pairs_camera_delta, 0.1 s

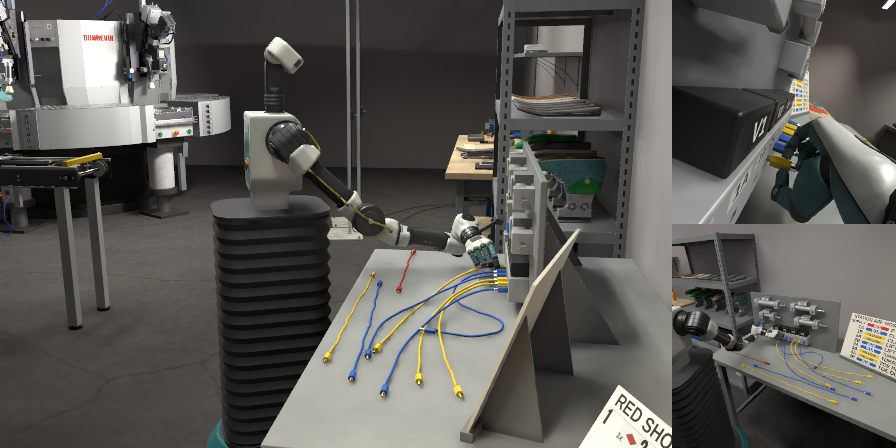R 463 138 2031, 34 86 -37, -17 -33 -93, 2, tips 18 34 106, 19 57 108, 7 44 66, -10 40 60, -21 40 54. Base. Camera 651, -1 -97 -22

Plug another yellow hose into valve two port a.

position x=+3 y=-1 z=+1 rotation rx=+0.0 ry=-0.1 rz=+0.0 grip=-2 thumb thumb_x=+1 thumb_y=+10 thumb_z=-5 index index_x=+1 index_y=-12 index_z=-6 middle middle_x=+0 middle_y=+0 middle_z=-3 ring ring_x=+0 ring_y=+1 ring_z=-2 little little_x=+0 little_y=+1 little_z=-2 | base forward=+0 left=+0 turn_left=+0.0
